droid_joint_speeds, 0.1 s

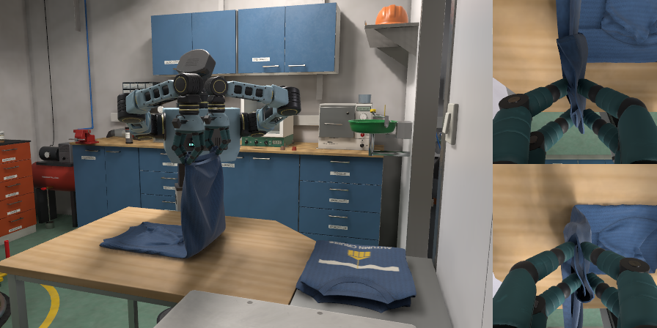R joints 108 16 -91 55 -78 103 -16, 574 -113 312, -1 0 -100, -55 -84 0, 0, tips 19 -5 132, 19 11 131, -19 17 130, -19 0 129. L joints 112 18 -86 95 -68 98 -43, 402 1 311, 0 0 -100, -55 -83 0, 1, tips 19 7 129, 19 -9 130, -19 -2 130, -19 14 130. Torso joints 711. Base. Camera 1805 -253 493, -96 24 -16, 25 97 0

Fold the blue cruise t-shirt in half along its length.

[-0.01, -0.16, 0.04, -0.21, 0.04, 0.02, -0.07, 1.00, 0.000, 0.000, 0.000, 0.000, 0.000, 0.000, 0.000, 0.000, 0.000, 0.000, 0.000, 0.000, 0.01, 0.10, 0.00, 0.10, 0.02, 0.02, 0.10, 1.00, 0.000, 0.000, 0.000, 0.000, 0.000, 0.000, 0.000, 0.000, 0.000, 0.000, 0.000, 0.000, 0.000, -0.002, -0.006, -0.10]
